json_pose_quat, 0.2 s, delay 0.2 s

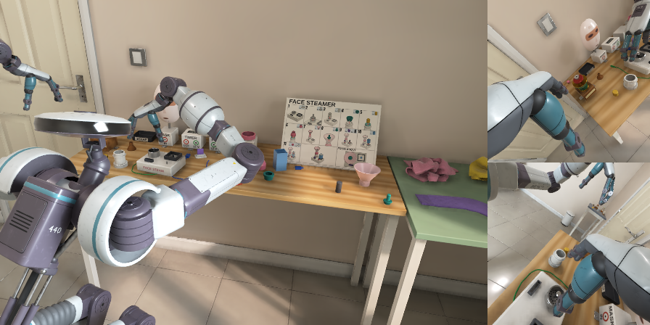R 634 193 136, -4 6 -100, -34 94 7, 116, tips 21 -11 153, 34 124 155, 9 127 154. L 447 556 275, 0 0 -100, -100 0 0, 119, tips 21 14 152, 30 -130 154, 6 -130 154. Base. Camera -417 -834 722, 79 41 -44, 47 -88 3
{"right": {"position": [0.634, 0.193, 0.136], "rotation": [0.015, 0.175, -0.984, -0.031], "gripper": 0.116, "thumb": [0.021, -0.011, 0.153], "index": [0.034, 0.124, 0.155], "middle": [0.009, 0.127, 0.154]}, "left": {"position": [0.447, 0.556, 0.275], "rotation": [0.000, -0.707, 0.707, 0.000], "gripper": 0.119, "thumb": [0.021, 0.014, 0.152], "index": [0.030, -0.130, 0.154], "middle": [0.006, -0.130, 0.154]}, "base": [0.000, 0.000, 0.000]}

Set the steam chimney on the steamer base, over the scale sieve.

{"right": {"position": [0.596, 0.245, 0.148], "rotation": [0.006, 0.096, -0.995, -0.020], "gripper": 0.086, "thumb": [0.021, 0.005, 0.153], "index": [0.033, 0.110, 0.155], "middle": [0.009, 0.109, 0.154]}}
